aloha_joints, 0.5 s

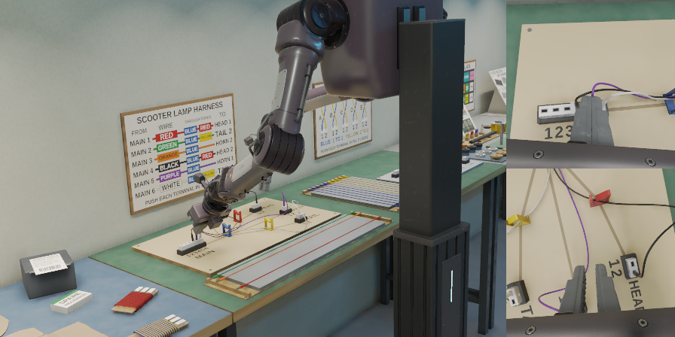R joints 46 8 -48 42 -66 -35 7, 556 -41 892, 1 26 -97, 100 -4 0, 11. L joints -17 31 -16 92 0 -24 33, 473 287 853, 70 -3 -71, -5 -100 0, 0. Torso joints 918. Base. Camera -939 1242 1442, 75 -62 -24, -65 -76 -5
[-0.302, 0.538, -0.287, 1.597, -0.002, -0.420, 0.568, 0.00, 0.812, 0.140, -0.832, 0.740, -1.154, -0.616, 0.126, 0.10, 0.918, 0.000, 0.000, 0.000]

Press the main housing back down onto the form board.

[-0.299, 0.536, -0.287, 1.592, -0.004, -0.417, 0.568, 0.07, 0.812, 0.140, -0.832, 0.738, -1.153, -0.615, 0.126, 0.10, 0.918, 0.000, 0.000, 0.000]
